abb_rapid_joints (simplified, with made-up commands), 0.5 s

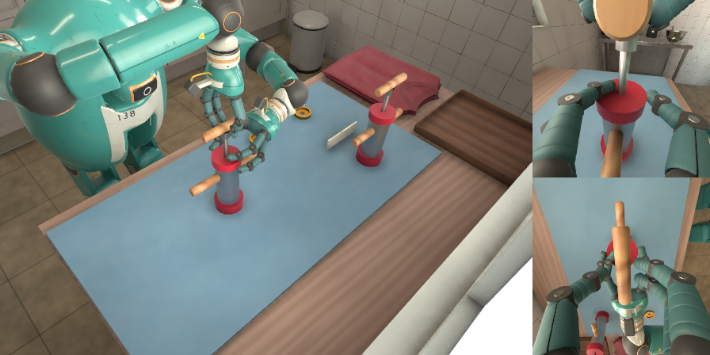R joints 115 40 -73 82 108 -100 -99, 466 -31 1131, 1 -2 -100, -97 23 -1, 34, tips 0 -26 146, 12 25 147, -12 25 146. L joints 54 38 -33 91 -58 60 -152, 465 -25 1039, -12 -97 -20, -99 12 0, 54, tips 0 41 145, 12 -16 148, -12 -44 147. Torso joints 478. Base. Camera 893 -536 1683, -36 57 -73, 82 57 4
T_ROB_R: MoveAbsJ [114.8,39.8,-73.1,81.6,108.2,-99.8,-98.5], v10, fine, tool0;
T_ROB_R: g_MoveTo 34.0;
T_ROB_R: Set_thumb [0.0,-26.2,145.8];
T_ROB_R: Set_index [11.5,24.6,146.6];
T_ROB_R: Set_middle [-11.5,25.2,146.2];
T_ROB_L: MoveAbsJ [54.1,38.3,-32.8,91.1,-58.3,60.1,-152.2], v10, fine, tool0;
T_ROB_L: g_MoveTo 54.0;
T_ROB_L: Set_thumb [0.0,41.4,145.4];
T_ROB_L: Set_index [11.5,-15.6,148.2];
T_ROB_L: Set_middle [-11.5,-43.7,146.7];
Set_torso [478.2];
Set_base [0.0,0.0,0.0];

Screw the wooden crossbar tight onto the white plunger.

T_ROB_R: MoveAbsJ [114.9,39.9,-73.1,81.6,108.3,-99.8,-98.5], v10, fine, tool0;
T_ROB_R: g_MoveTo 15.9;
T_ROB_R: Set_thumb [0.0,-15.4,145.8];
T_ROB_R: Set_index [11.5,17.6,146.6];
T_ROB_R: Set_middle [-11.5,16.3,147.0];
T_ROB_L: MoveAbsJ [54.1,38.3,-32.9,91.2,-58.4,60.1,-152.1], v10, fine, tool0;
T_ROB_L: g_MoveTo 38.0;
T_ROB_L: Set_thumb [0.0,35.3,144.9];
T_ROB_L: Set_index [11.5,-4.7,145.1];
T_ROB_L: Set_middle [-11.5,-39.0,146.7];
Set_base [-0.2,0.0,0.0];
